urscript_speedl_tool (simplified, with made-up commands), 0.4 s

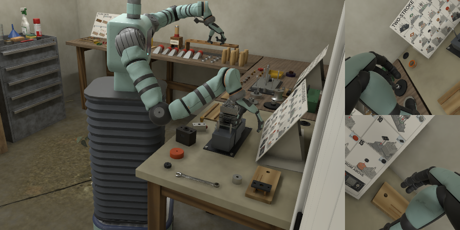R 309 520 1085, -1 100 0, 86 1 -52, 75, tips 13 -5 104, 18 83 105, 3 83 106. L 245 329 1675, 0 100 -1, -88 0 47, 25, tips 14 -14 91, 13 -65 92, 5 -37 62. Base. Camera 694, 1 41 91, 100 -3 0

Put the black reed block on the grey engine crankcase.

right: speedl(in_tool([-0.158, 0.125, 0.111, -0.01, 0.00, -0.08]), a=5)
right: rq_move(18)
right: set_thumb([0.000, 0.000, 0.000])
right: set_index([0.000, 0.000, 0.000])
right: set_middle([0.000, 0.000, 0.000])
left: speedl(in_tool([0.001, -0.001, 0.000, 0.00, 0.00, 0.00]), a=5)
left: rq_move(175)
left: set_thumb([0.000, 0.000, 0.000])
left: set_index([0.000, 0.000, 0.000])
left: set_middle([0.000, 0.000, 0.000])
set_base([0.000, 0.000, 0.000])
